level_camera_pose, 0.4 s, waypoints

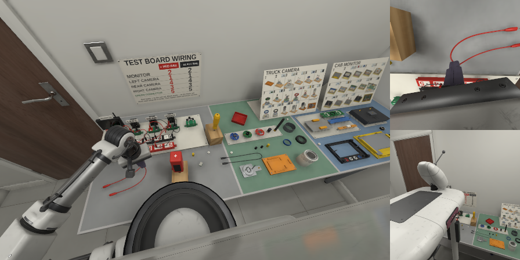R -233 567 242, -1 100 3, -90 1 -44, 0. Base. Head -11 52. Camera 658, 0 79 61, 100 0 0
R442642311499600503410501456000 B500500500 E500500

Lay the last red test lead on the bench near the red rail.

R451656315500600501410501456000
